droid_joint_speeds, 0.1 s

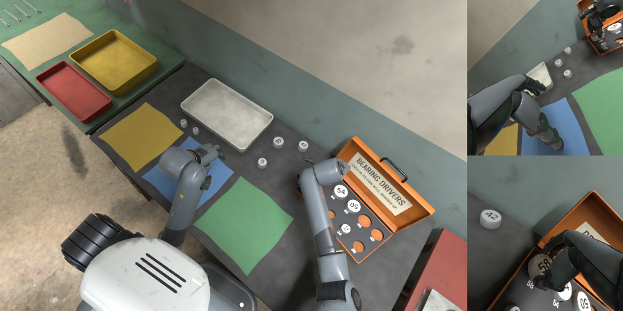R joints 38 24 -40 79 10 -75 62, 690 -151 46, 0 -1 -100, 95 -31 1, 47, tips 17 15 124, 26 78 125, 6 79 125, -14 42 56. L joints -3 -9 -15 144 -16 -105 2, 421 200 173, 0 0 -100, -100 0 0, 96, tips 17 13 122, 29 -106 123, 6 -107 125, -18 -107 121. Torso joints 658. Base. Camera 133 -75 977, 40 26 -88, 54 -84 0

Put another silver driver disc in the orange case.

[-0.01, -0.01, -0.01, -0.02, -0.02, 0.01, 0.01, 0.67, 0.000, 0.000, 0.000, 0.000, 0.000, 0.000, 0.000, 0.000, 0.000, 0.000, 0.000, 0.000, 0.00, 0.00, 0.01, 0.00, 0.01, 0.00, 0.00, 0.00, 0.000, 0.000, 0.000, 0.000, 0.000, 0.000, 0.000, 0.000, 0.000, 0.000, 0.000, 0.000, 0.000, 0.000, 0.000, 0.00]
